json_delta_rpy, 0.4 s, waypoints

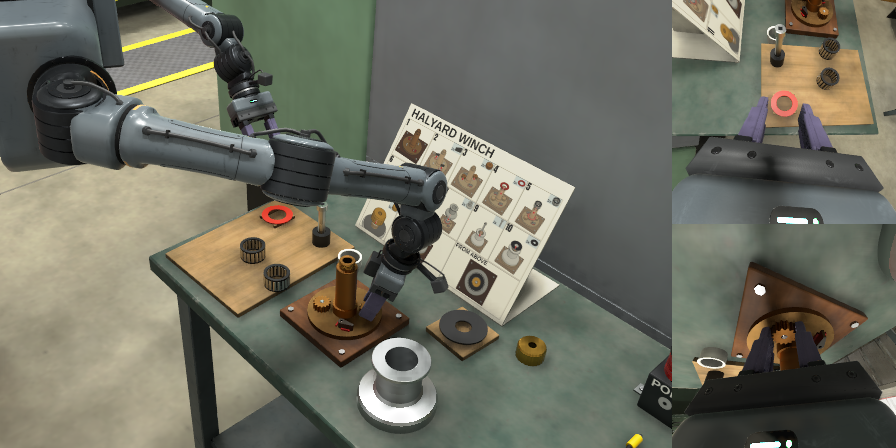R 513 -286 47, -30 16 -94, -49 -87 1, 32. L 404 137 158, 22 -68 -70, -95 -31 0, 44. Base. Camera 121 -1312 1050, 24 77 -60, 96 -27 3

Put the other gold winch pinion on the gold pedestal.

{"right": {"position": {"x": -0.2, "y": -0.2, "z": 0.1}, "grip": 0.46}, "left": {"position": {"x": -0.2, "y": 0.2, "z": 0.1}}, "base": {"forward": -0.1, "left": 0.0, "turn_left": 0.0}}
